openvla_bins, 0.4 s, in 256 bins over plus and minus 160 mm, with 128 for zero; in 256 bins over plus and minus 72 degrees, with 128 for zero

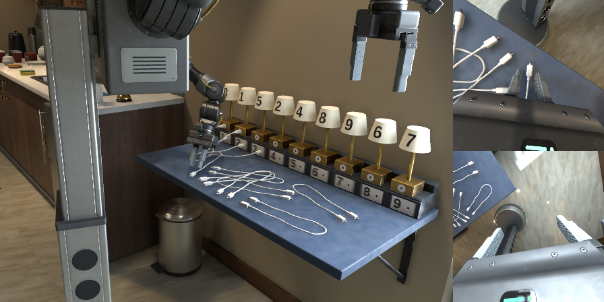R 277 -133 750, -3 94 33, 35 32 -88, 110. L -116 49 1546, -26 96 -8, -86 -20 47, 25. Base. Camera 604, 3 -94 -33

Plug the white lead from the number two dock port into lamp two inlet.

128 128 128 128 128 128 255 123 148 128 128 120 125 58 128 128 128
